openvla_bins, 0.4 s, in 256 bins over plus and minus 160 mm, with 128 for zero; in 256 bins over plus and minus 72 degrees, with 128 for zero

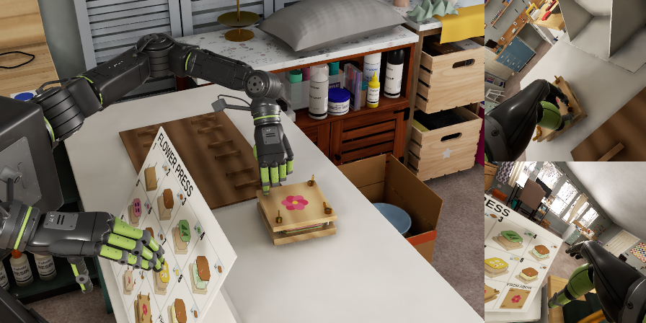R -172 153 891, 45 73 51, 89 -42 -19, 96, tips 15 -12 123, 21 106 124, 4 107 125, -13 107 122, -28 105 102. L 54 54 1397, 3 84 54, -17 -52 83, 6, tips 17 -32 125, 20 -62 125, 7 -44 74, -10 -40 66, -21 -39 59. Base. Camera 870, -4 -84 -54

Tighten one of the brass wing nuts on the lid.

128 128 128 128 128 128 255 128 128 128 128 128 128 128 128 128 128 128 128 128 128 128 128 128 128 128 132 130 0 124 126 127 128 132 128 128 128 128 128 128 128 128 128 128 128 128 128
